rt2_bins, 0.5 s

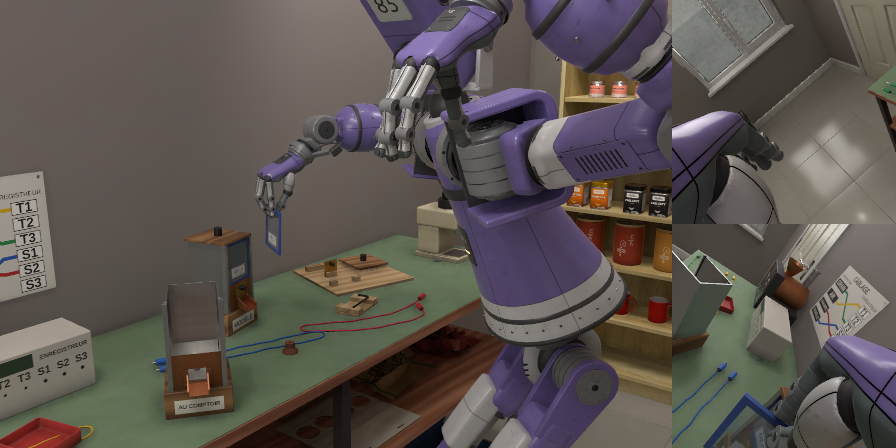R 392 -361 282, 16 3 -99, 88 46 16, 0, tips 16 39 124, 21 52 126, 4 51 124, -12 49 121. L 224 459 529, 0 0 -100, -82 -57 0, 96, tips 15 12 123, 21 -106 124, 4 -106 125, -13 -107 122. Base. Camera 379 1155 611, -8 -97 -23, -100 9 -2

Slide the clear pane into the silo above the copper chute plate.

0 156 214 147 124 128 203 255 128 128 128 128 128 128 128 128 128 128 128 128 128 128 128 128 128 128 0 128 128 128 128 128 128 128 128 128 128 128 128 128 128 128
